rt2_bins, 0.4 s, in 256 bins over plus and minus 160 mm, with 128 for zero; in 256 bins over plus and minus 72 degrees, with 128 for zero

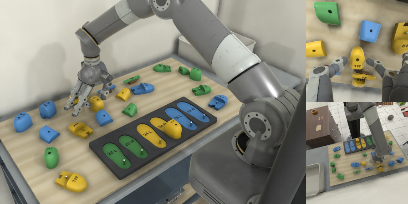R 730 93 58, 0 0 -100, -14 99 0, 54, tips 0 -40 175, 30 124 157, 0 38 178, -30 119 162. Base. Camera -168 576 781, 60 -54 -59, -64 -76 3

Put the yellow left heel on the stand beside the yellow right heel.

0 128 128 128 128 128 128 171 128 131 128 128 128 128 128 125 128 128 128 128 128 128 128
